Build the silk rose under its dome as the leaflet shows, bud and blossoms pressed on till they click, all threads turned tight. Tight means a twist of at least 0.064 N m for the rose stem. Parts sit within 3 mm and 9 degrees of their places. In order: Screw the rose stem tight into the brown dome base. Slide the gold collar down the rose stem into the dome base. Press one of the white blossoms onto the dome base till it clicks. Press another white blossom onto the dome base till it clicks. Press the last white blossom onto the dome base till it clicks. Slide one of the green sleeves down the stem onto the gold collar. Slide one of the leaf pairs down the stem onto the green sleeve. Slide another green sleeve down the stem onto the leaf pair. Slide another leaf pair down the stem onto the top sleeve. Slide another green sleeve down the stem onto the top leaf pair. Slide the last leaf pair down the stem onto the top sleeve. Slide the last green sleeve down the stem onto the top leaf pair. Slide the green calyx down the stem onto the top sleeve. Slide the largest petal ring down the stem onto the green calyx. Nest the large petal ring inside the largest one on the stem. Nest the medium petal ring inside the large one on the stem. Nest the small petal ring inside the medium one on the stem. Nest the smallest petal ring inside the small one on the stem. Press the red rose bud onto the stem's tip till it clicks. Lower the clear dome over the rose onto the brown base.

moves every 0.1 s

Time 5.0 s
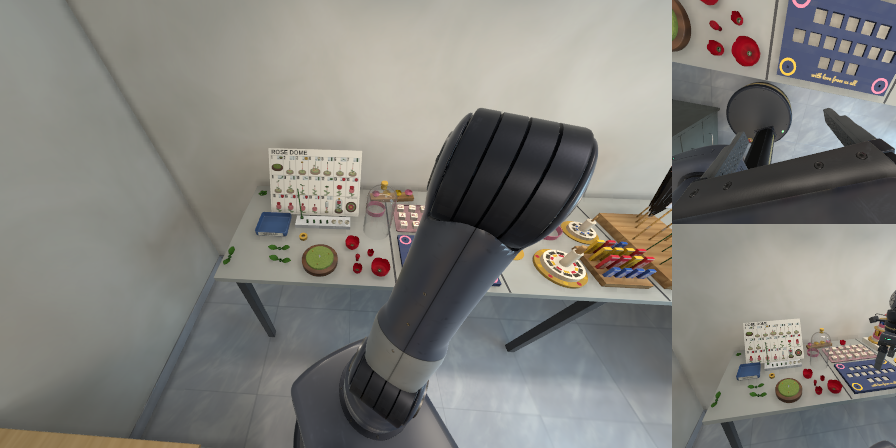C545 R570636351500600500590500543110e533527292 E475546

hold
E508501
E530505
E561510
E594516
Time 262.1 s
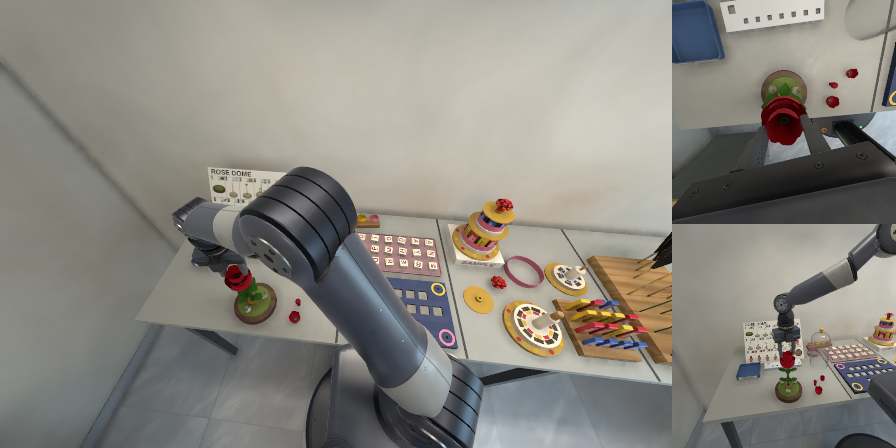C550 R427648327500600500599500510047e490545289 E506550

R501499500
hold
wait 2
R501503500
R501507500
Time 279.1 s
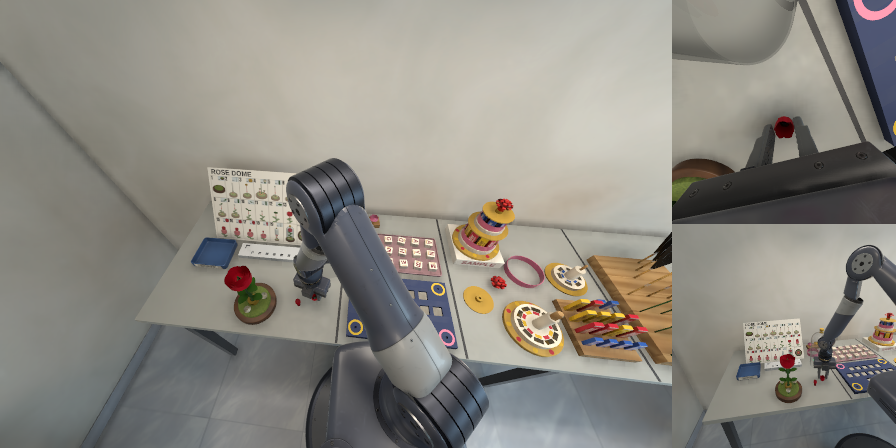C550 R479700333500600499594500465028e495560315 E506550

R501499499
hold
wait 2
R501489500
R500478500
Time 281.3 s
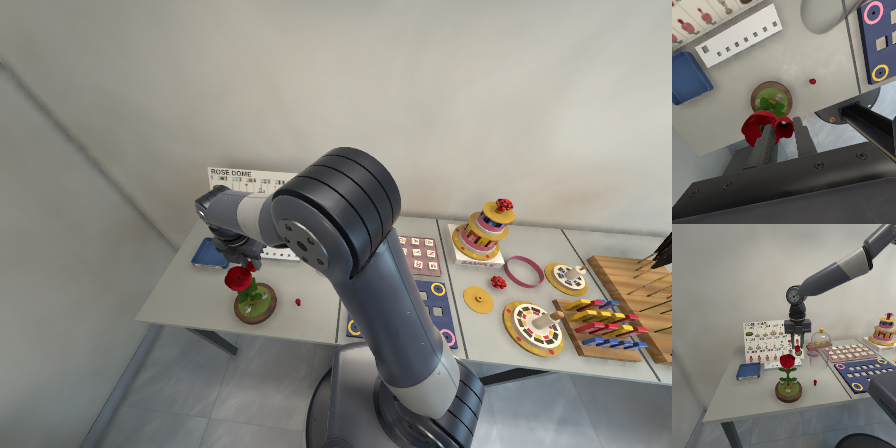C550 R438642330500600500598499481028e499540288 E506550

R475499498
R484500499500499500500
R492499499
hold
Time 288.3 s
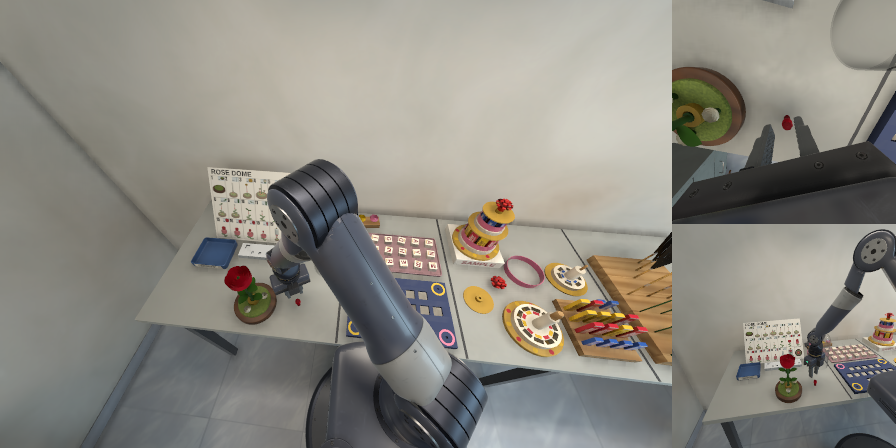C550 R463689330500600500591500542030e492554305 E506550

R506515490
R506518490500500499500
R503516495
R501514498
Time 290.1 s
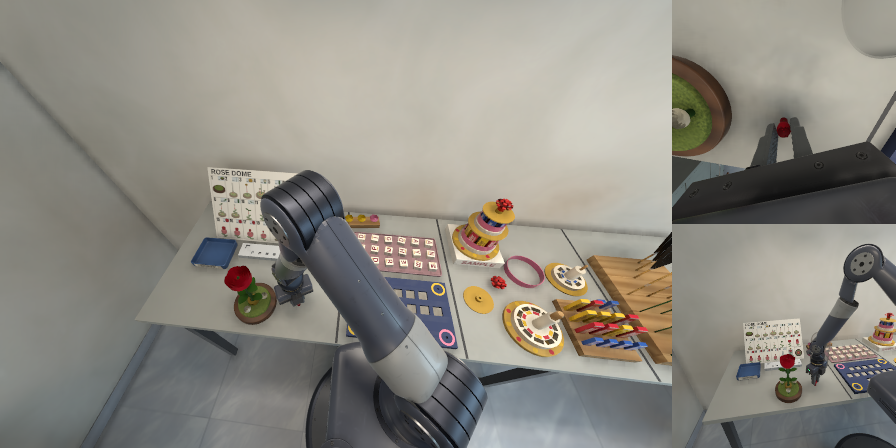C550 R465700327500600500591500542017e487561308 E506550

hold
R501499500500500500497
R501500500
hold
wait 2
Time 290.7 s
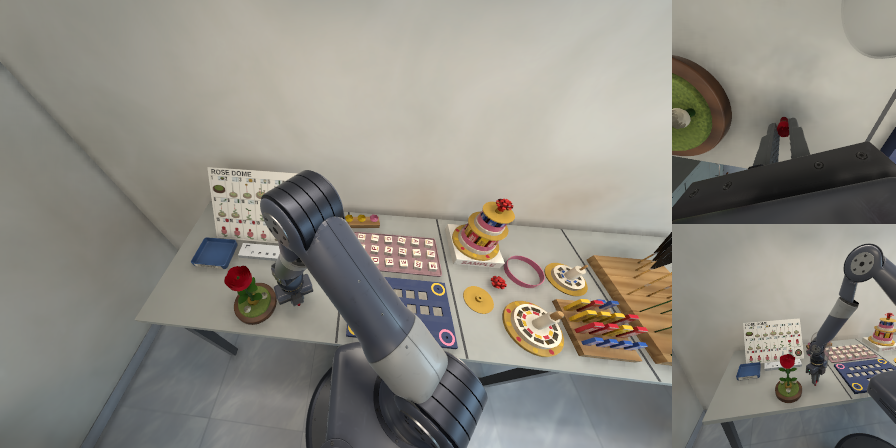C550 R465700327500600500591500542016e487561308 E506550

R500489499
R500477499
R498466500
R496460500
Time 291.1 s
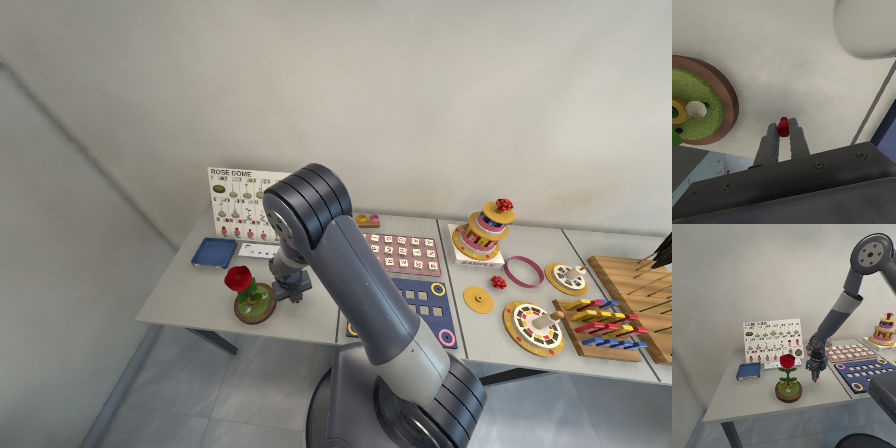C550 R465691327500600500591500542016e491554304 E506550

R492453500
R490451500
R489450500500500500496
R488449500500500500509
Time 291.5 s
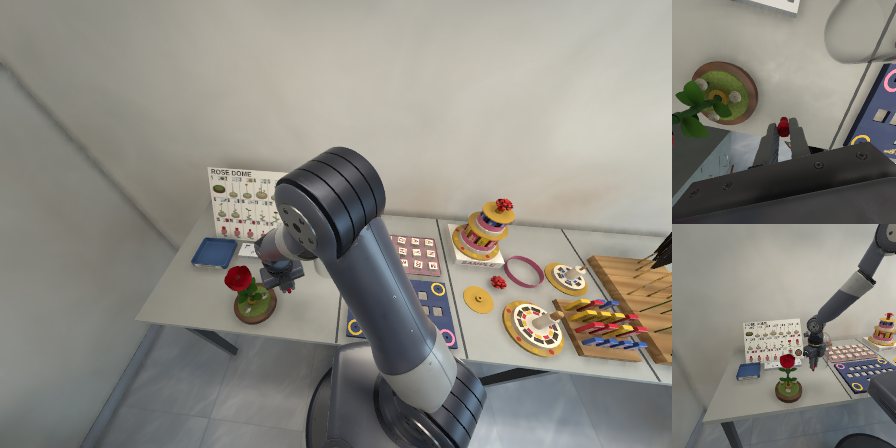C550 R460670327500600500591500542017e499542295 E506550

R487449501
R486451501
R480454501
R473460502
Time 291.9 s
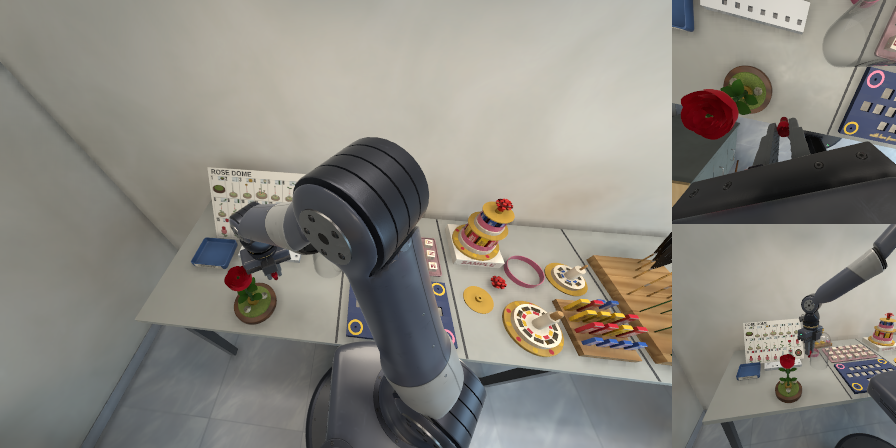C550 R453648328500600500591500542017e505536287 E506550

R463474503
R457490503
R457498503
R462499503
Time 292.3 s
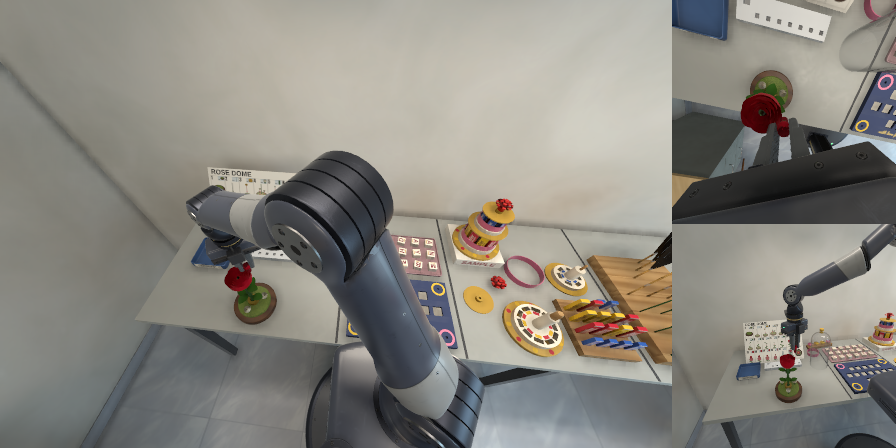C550 R435641329501600500591499542017e497541288 E506550

R473500502501500501500
R482500501
R491499500
R498500500
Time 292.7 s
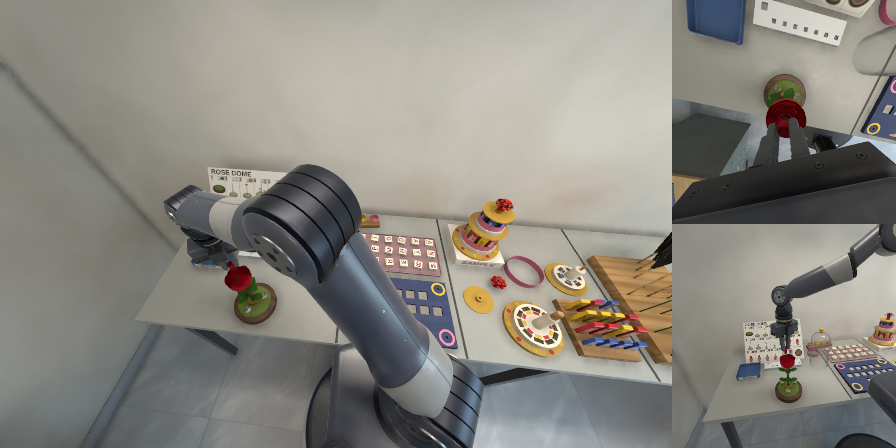C550 R426641330500600501591499542017e491545289 E506550

hold
hold
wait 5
R503502495
R505505491
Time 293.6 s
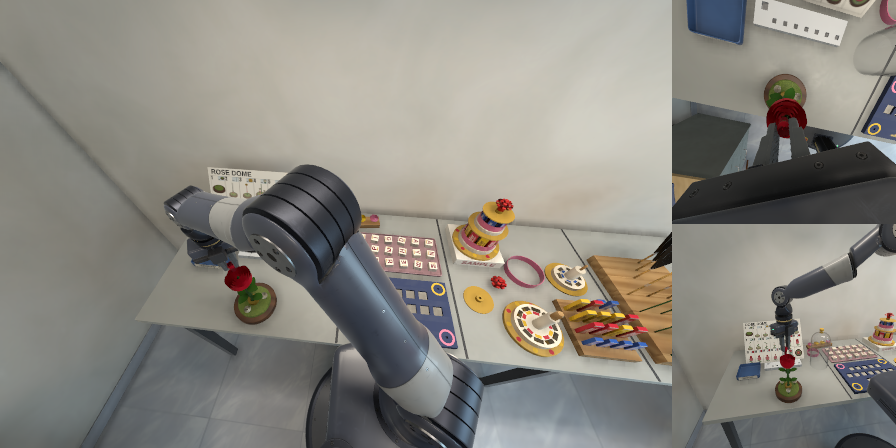C550 R426642329500600501591500542017e491544289 E506550

R504506492
R502506497
R502506500
R502506500
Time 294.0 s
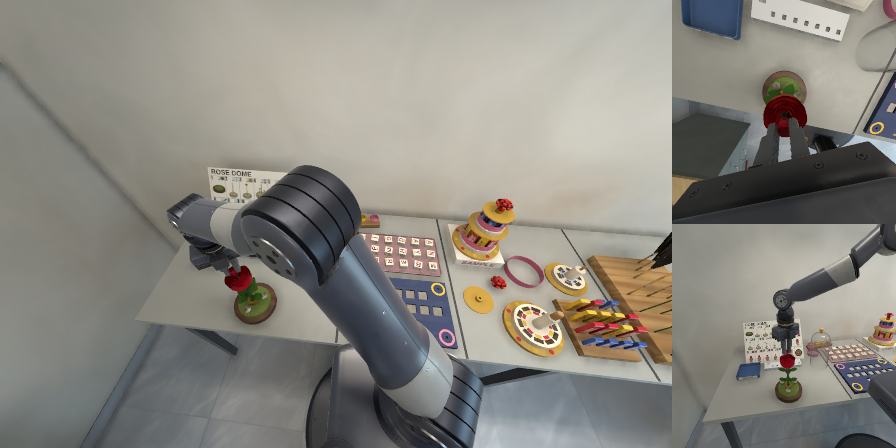C550 R427645327500600501591500542017e491544288 E506550

R501506500
R500506500500500501500
R501505500
R501505499
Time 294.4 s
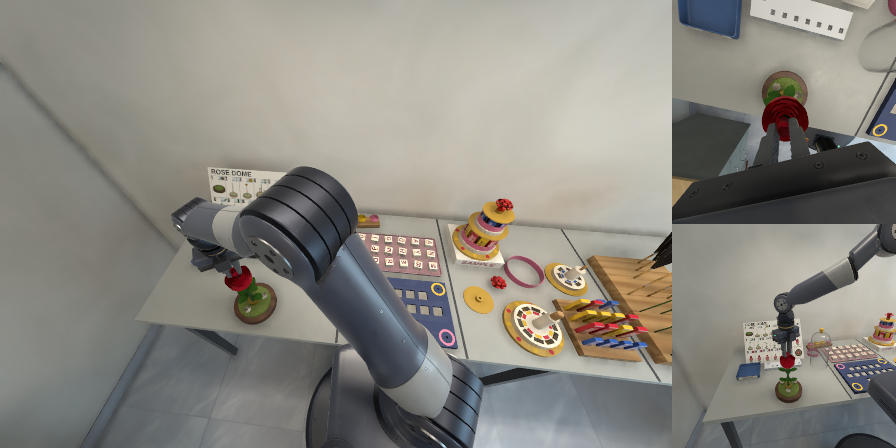C550 R427648327499600501591500542017e491545289 E506550

R501503499
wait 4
R501499500500500500506
R501500500
R501503500
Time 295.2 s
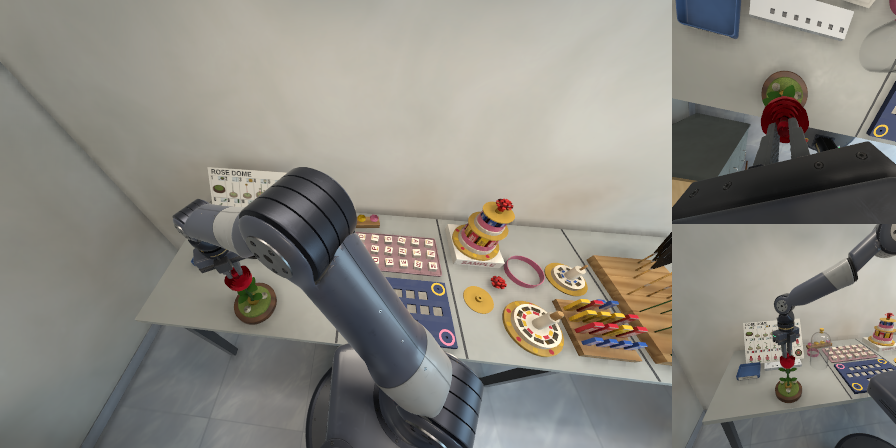C550 R427649327499600501591500542016e490546289 E506550

R501505499
R501506499
R501507499
hold
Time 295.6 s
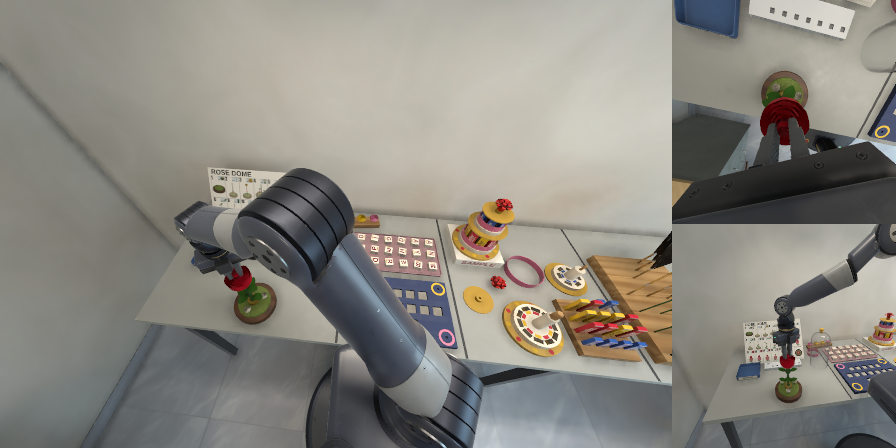C550 R427650327499600501591500542016e489546290 E506550

hold
R501503499
R501501499
R501500499
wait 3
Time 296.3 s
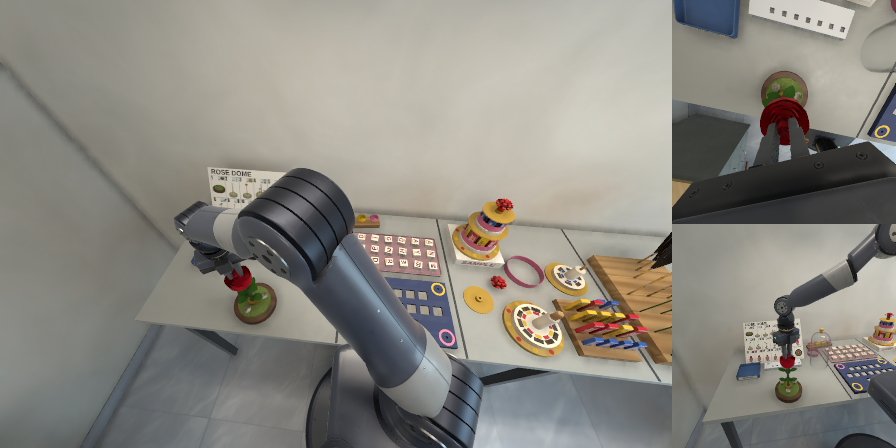C550 R427650327499600501591500542016e490546289 E506550

hold
R501498499499500500509
R501496499
R501495500500500500509
R500495500501500500509
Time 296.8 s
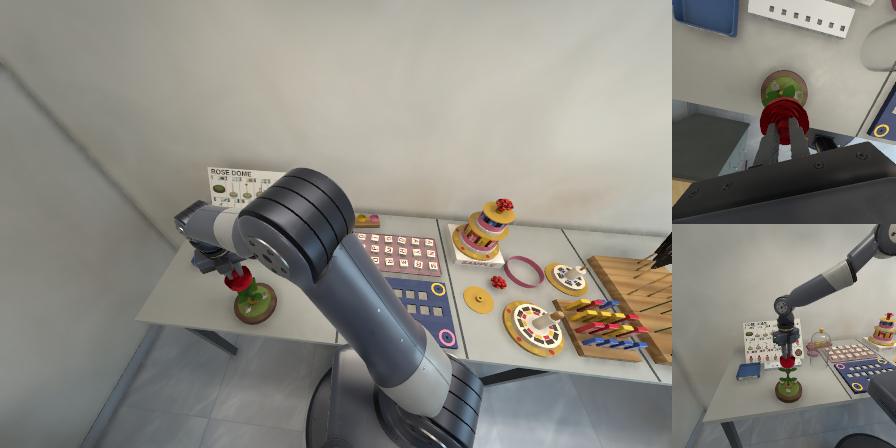C550 R427650327500600500591500542017e490546289 E506550

R500496499500500501509
R501496499500500501509
R501497500
R501498499500500500509
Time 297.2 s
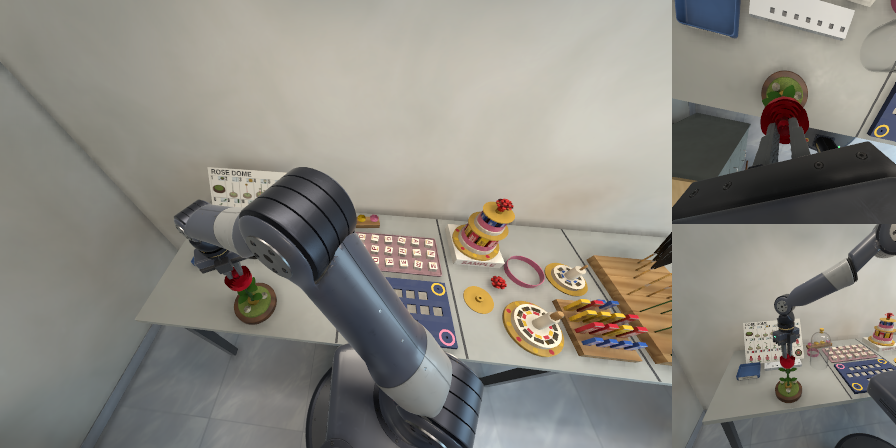C550 R427649327499600500591500542017e490546289 E506550

R501498499
hold
hold
R501499500500500500512
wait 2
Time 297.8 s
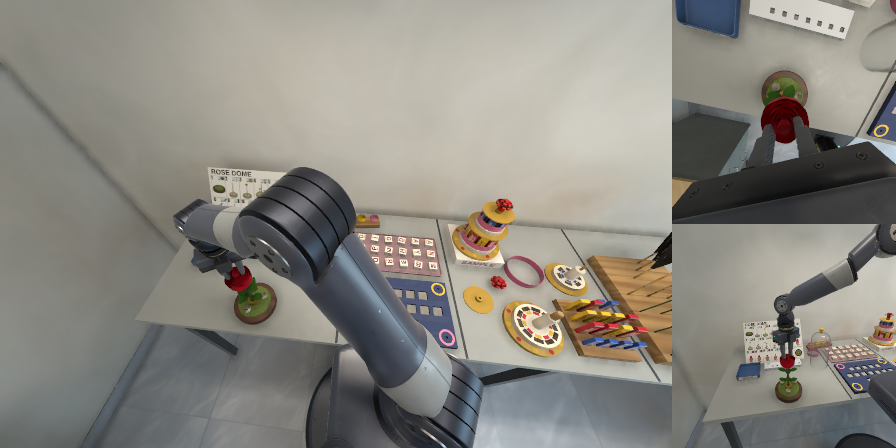C550 R427649327499600500591500542029e490546289 E506550

R501499499
hold
hold
R501500500
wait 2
R501488499
R504477501500500500511
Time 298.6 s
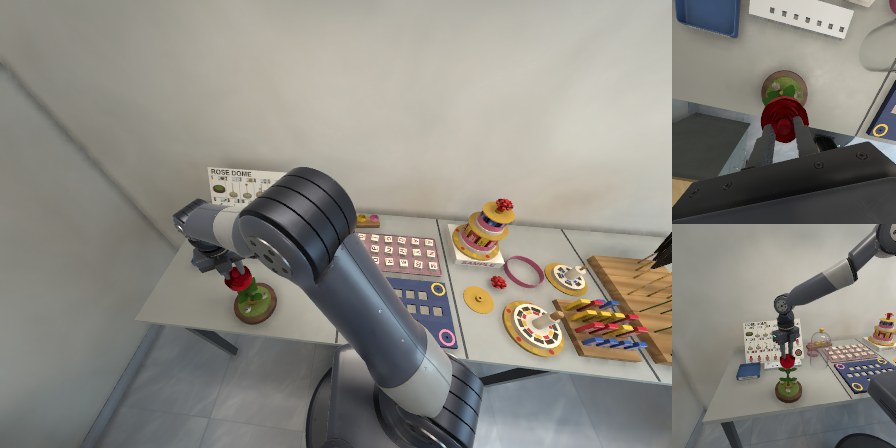C550 R427647327500600500591500542029e491545289 E506550

R515473508
R528475516
R537478522
R542482525
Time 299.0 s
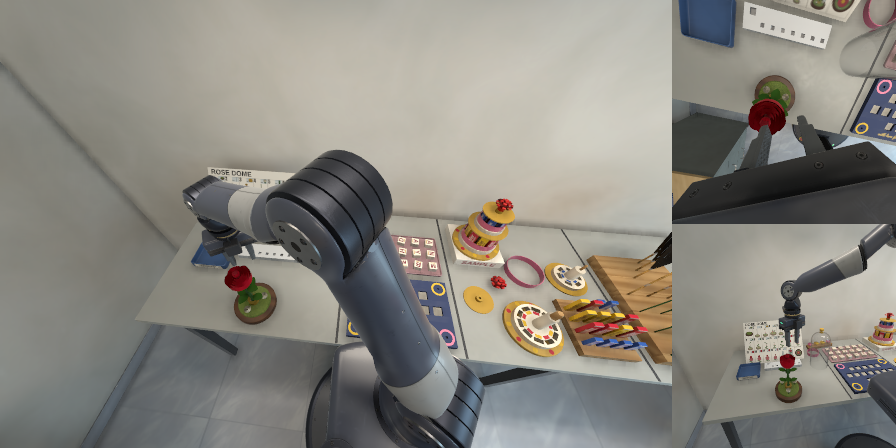C550 R437636334499600500591501542040e500539289 E506550

R543487525
R544491526
R544494526
R544497526
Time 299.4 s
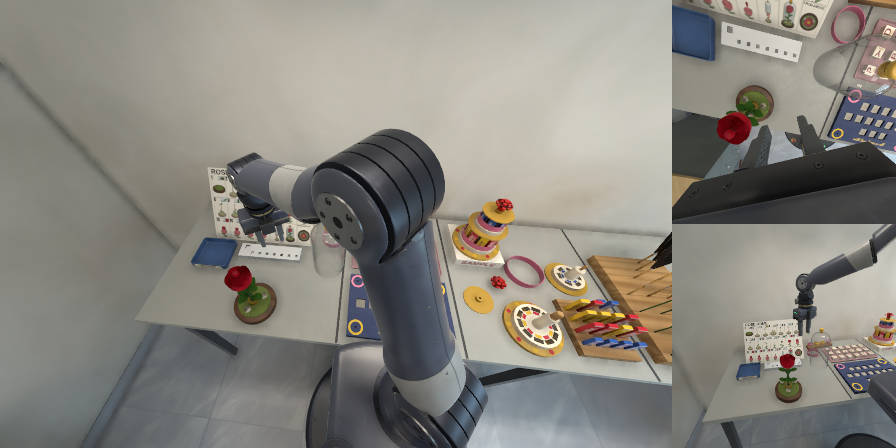C550 R456632346499600500591501542040e510535291 E506550

R545499526
R545499527
R544500526
R543500526
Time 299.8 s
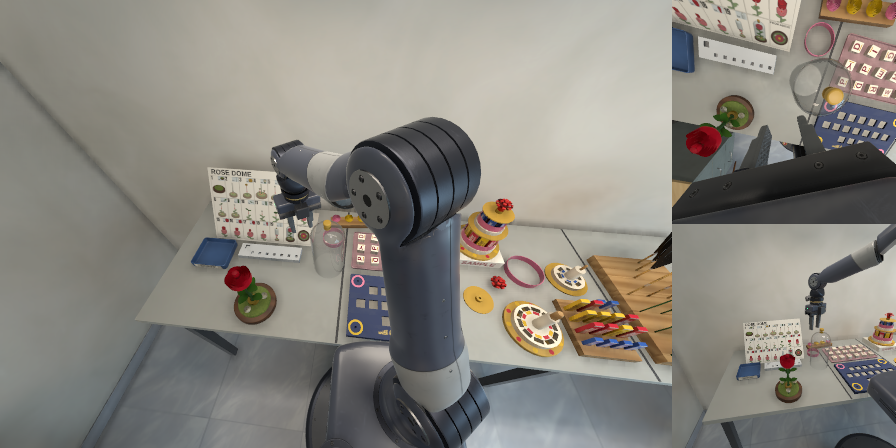C550 R475632358499600500591501542040e517534295 E506550

R538499523500500499500
R532499519
R525500514
R517499509
